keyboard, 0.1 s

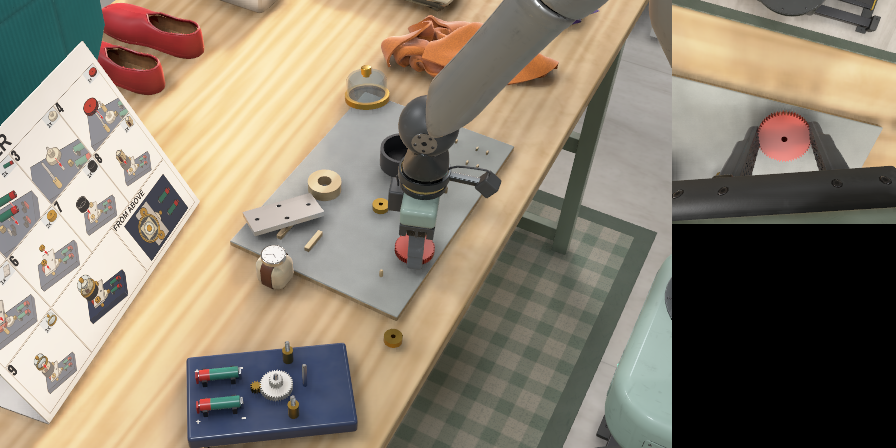R 120 994 902, 0 100 -1, -19 -1 -98, 52. Base. Camera 1027, 0 73 69, 100 0 0

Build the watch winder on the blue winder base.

> r7 x10
